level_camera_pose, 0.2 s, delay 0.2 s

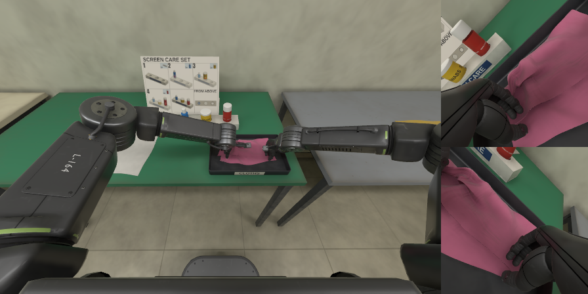R 213 515 396, -1 99 -12, 0 12 99, 15, tips 13 26 104, 20 54 106, 5 53 105, -8 34 56, -18 33 50. L 28 515 408, 0 99 -12, 0 -12 -99, 15, tips 13 -26 105, 20 -53 106, 5 -53 106, -8 -34 55, -18 -33 50. Base. Head 0 49. Camera 535, 0 75 66, 100 0 0
R553629349499599488500512599015t500500500i500500500m500500500r500500500l500500500 L507629352500599488500488401015t500500500i500500500m500500500r500500500l500500500 B500500500 E500500

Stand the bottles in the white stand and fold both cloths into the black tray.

R554629347499599488500512599015i500499500m500499500 L508629347500599488500488401015i500499500m500500499
